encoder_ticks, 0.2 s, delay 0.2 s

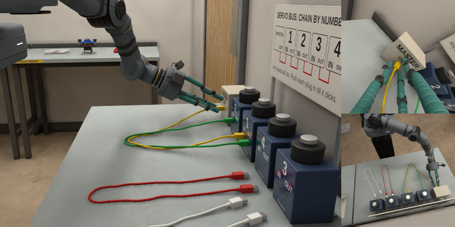R joints -18 -48 99 48 101 -64 71, 653 444 860, 90 1 -45, 45 0 90, 36. Torso joints 875. Base. Camera 446 -684 1195, 5 95 -31, 100 -5 -1
1845,1505,3180,2599,3200,1321,2861,36,875,0,0,2048

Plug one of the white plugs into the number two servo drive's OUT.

1880,1448,3141,2655,3212,1305,2886,36,875,0,0,2048
